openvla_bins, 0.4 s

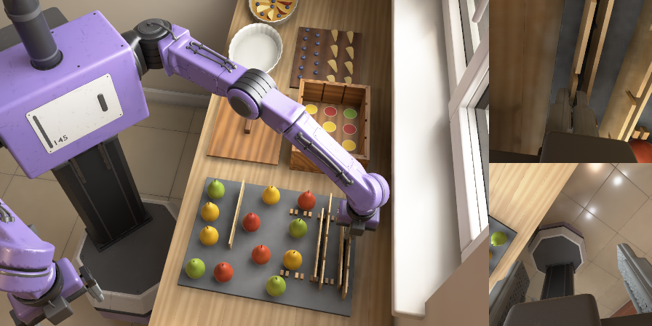R -294 248 808, 1 56 83, -80 50 -33, 94. L 274 180 1249, 0 56 83, -98 -15 11, 6. Base. Camera 1205, -1 -56 -83

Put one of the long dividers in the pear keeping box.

128 128 128 128 128 128 255 128 128 128 128 128 128 0 128 128 128
